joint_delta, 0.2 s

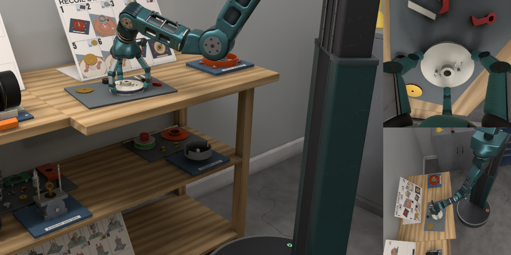R joints 19 22 88 -28 -80 -137, 507 -204 29, 1 0 -100, -42 91 0, 106, tips 0 -61 153, 53 31 153, -53 31 153. Torso joints 722. Base. Camera 351 1373 555, -3 -92 -40, -100 3 2

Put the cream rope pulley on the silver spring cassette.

R499502506498491501485t500513499i483490499m517490499 B500500500
